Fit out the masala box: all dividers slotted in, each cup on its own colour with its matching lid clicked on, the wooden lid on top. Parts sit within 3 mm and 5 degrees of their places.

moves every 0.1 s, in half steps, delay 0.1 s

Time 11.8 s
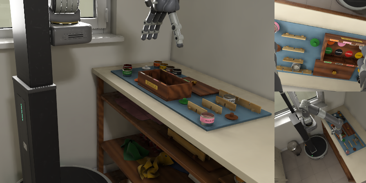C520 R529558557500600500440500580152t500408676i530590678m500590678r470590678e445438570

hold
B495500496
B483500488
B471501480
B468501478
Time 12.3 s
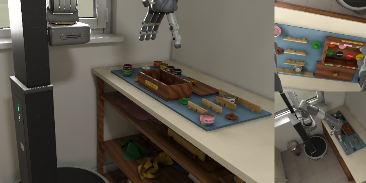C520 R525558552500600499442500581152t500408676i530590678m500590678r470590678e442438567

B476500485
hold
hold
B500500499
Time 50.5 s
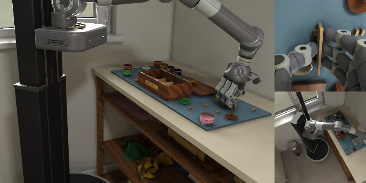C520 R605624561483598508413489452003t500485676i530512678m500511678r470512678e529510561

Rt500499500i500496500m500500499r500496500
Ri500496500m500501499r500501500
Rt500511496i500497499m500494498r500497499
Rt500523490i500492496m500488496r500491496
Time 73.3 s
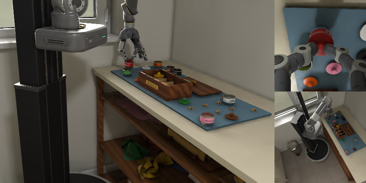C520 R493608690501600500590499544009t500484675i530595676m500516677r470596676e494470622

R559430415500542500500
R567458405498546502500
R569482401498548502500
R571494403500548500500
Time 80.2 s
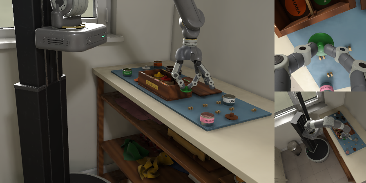C520 R558608572501600500600499509009t500484675i530605672m500516677r470607670e503464543

R457474565i500496502r500492504e484470534
R441492587r500493504e493476548
R433500597r500494503e497480558
R429500601500498502500i500498501e497482562
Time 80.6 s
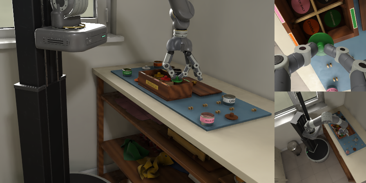C520 R548603588500600500600500509009t500484675i530599675m500516677r470597675e498457550

R429500601e497486562
R429500601500500502500e495488564
R429500603e495490566
R429500603e495494566
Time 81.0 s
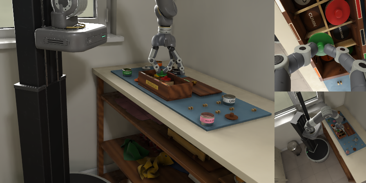C520 R532604610500600499600501510009t500484675i530598675m500516677r470595676e497453565

R429500601e495496566
R429500601e493498568
R431500603e491502568
R429500603e491506568
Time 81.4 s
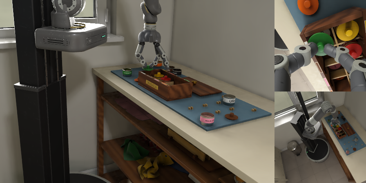C520 R516604633499600499600501509009t500484675i530598675m500516677r470595676e495452581

R429500601
R431500601
R433500597
R437500589
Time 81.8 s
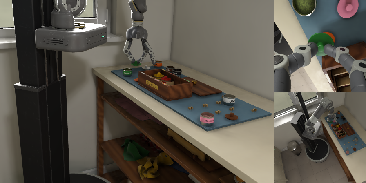C520 R502604653499600499600501509009t500484675i530598675m500516677r470595676e493454597

R453510567
R471524542502500502500
R486536518
R498538506
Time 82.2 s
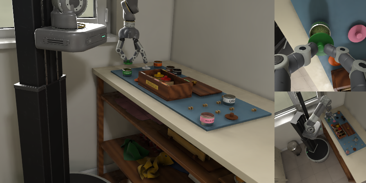C520 R491607669499600499600501509009t500484675i530598675m500516677r470595676e491458609

R500524500
hold
R500500498
hold
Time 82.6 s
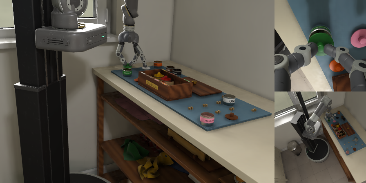C520 R491612669498600500600502509009t500484675i530598675m500516677r470595676e492462613

hold
R498508500
R498514502
R498518502
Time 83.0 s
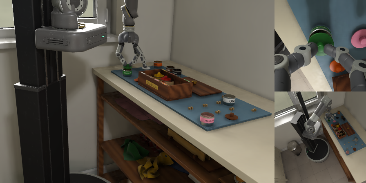C520 R491613669498600500600502510009t500484675i530598676m500516677r470595676e493462613

R498518502
R498518500
R500518498e508514510
R502520498e508514510
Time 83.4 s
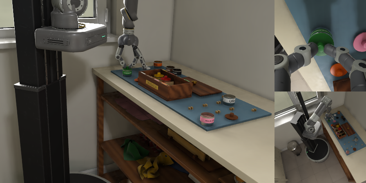C520 R491616670498600500600502510009t500484675i530598675m500516677r470595676e493464616

R502522498e504514510
Re502514510
hold
hold
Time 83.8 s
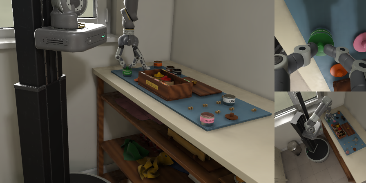C520 R491616670498600500600502510009t500484674i530598675m500516677r470595676e494465616

R502496498
R506468492498502498500
R520432476500504498500
R537410452500506498500
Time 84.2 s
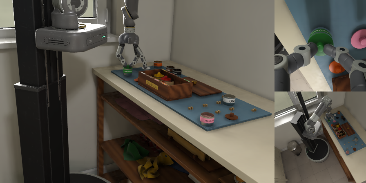C520 R492612669499600499600501509009t500483675i530598676m500515677r470595676e493463614

R563416425500510498500e489444402
R579436411500512498500
R587464403500514500500
R585486399500514500500
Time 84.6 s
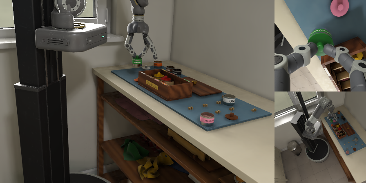C520 R507596652501600500600499501009t500483675i530598676m500515677r470595676e489450594

R585498399498514498500
R587500401498514496500
R587500403498514496500
R585500403500514498500
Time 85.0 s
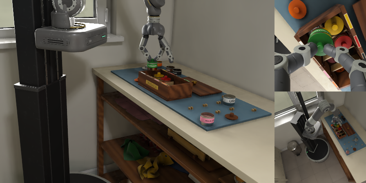C520 R526595630502600500599498490009t500483675i530598676m500515677r470595676e490448580

R585500401500514498500e515510444
R587500401498514496500e515512446
R583500405498514496500
R575500413498514496500
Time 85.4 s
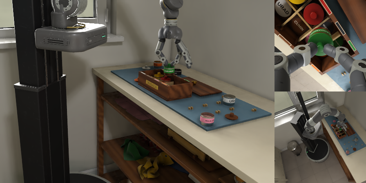C520 R545595608504600499598496479009t500483675i530598676m500515677r470595676e494450567

R555500435498510498500
R533500460500506498500
R516500482
hold
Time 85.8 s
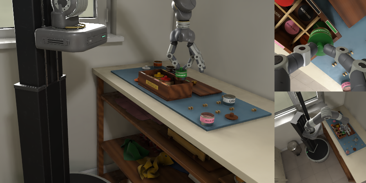C520 R556595595505600499596495473009t500483675i530598676m500515677r470595676e496453560

hold
hold
R498498500498500500500
R500502500
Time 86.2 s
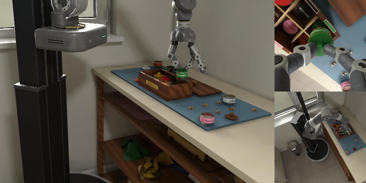C520 R556595595505600499596495473009t500483675i530598676m500515677r470595676e496453560

R500526502
R502550500502500500500
R502568500
R502572498
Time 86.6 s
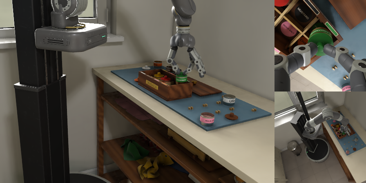C520 R556603595505600499596495473009t500483675i530598676m500515677r470595676e500456561

R500556500
R502534500
R500514500
R498504498
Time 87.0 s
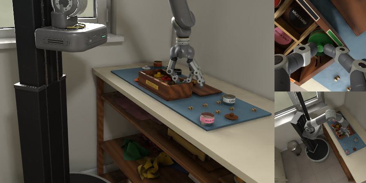C520 R557613595505600499596495473009t500483675i530598676m500515677r470595676e507463563

hold
hold
Rt500508497m500488495
R500500498t500501500m500499500
R500498498t500499500m500501500
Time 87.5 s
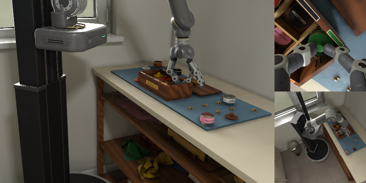C520 R556614595506600499596494473009t500483675i530598676m500515677r470595676e507463564

Rt500498500m500503500
R500496498t500497500m500504500
R500490498t500495499i500508496m500506500r500509496
R504474496t500495500i500516491m500507501r500517491e488488482
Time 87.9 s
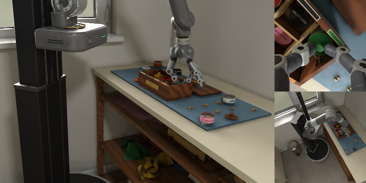C520 R556613595505600499596495473014t500480676i530598676m500517677r470595676e506463564

R510458488i500515490m500504501r500522486
R526462464i500510493r500518487
R543478437i500506495r500512490
R563490415502502504500t500499500i500506495r500508494
